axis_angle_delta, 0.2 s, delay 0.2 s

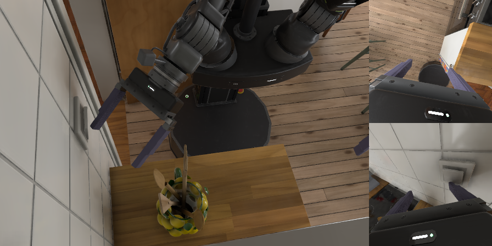R 518 -478 1245, 54 -68 -50, -78 -62 0, 110. L 549 198 1067, 0 0 -100, 0 -100 0, 110. Camera 792 -417 1834, -45 12 -89, 16 99 5

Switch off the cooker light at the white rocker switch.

right position: -3.6 6.0 3.4; rotation: -0.24 0.07 0.97 0.3
left position: 0.0 0.1 0.0; rotation: -0.13 -0.99 0.03 0.1
